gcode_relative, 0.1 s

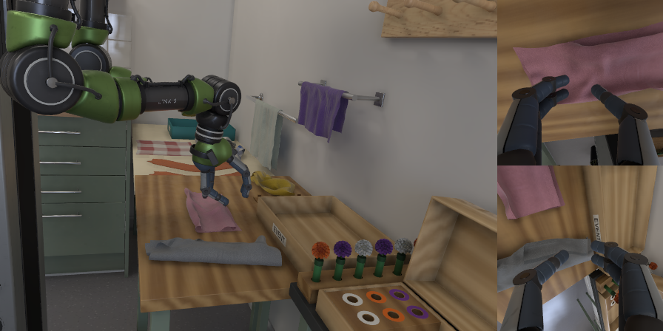R 397 -79 131, 52 0 -86, 85 -8 52, 33, tips 0 -26 146, 12 24 147, -12 24 147. L 367 151 57, 3 0 -100, -22 -97 0, 33, tips 0 25 146, 12 -24 147, -12 -24 147. Camera 199 -919 455, 25 93 -28, 97 -23 10

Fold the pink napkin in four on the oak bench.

T1 G91 G1 X1.4 Y-1.0 Z0.9 A0.5 B-0.4 C0.0 S32.7
T2 G91 G1 X2.1 Y-2.6 Z-2.5 A0.1 B0.7 C2.7 S32.6
